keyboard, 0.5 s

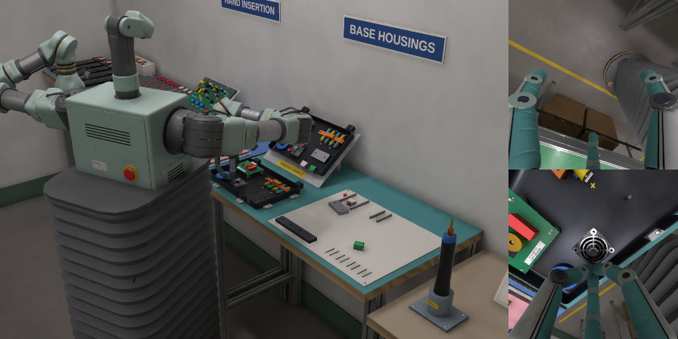R -103 888 1789, 0 100 1, -63 1 -78, 0, tips 0 -7 147, 7 4 146, -7 4 147. L -609 670 1813, 0 100 0, 100 0 9, 142, tips 0 82 147, 71 -41 147, -71 -41 147. Base. Camera 1711, -1 44 90, 100 2 0

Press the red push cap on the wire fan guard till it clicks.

R> d1 f1
